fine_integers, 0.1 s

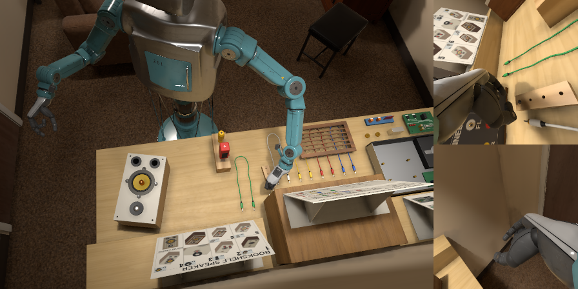R 498 -391 1127, 55 54 -64, 70 -71 0, 20, tips 15 22 124, 16 71 125, 6 43 74. L 360 584 855, 13 23 -97, -87 49 0, 9, tips 17 -30 107, 18 -64 108, 7 -43 74. Base. Camera 805 370 2238, -38 -7 -92, -28 96 4
49799,-39064,112736,-23939,-9885,-11202,1973,1514,2229,12391,1561,7099,12485,612,4305,7422,36020,58351,85470,-14748,25063,1934,927,1735,-2965,10656,1785,-6441,10795,665,-4344,7376,0,0,0

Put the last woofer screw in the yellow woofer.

49783,-39090,112723,-23939,-9883,-11202,1983,1498,2232,12391,1555,7076,12480,609,4318,7447,36030,58349,84980,-14746,25062,1937,919,1736,-3009,10655,1700,-6424,10788,664,-4367,7364,-2,8,0
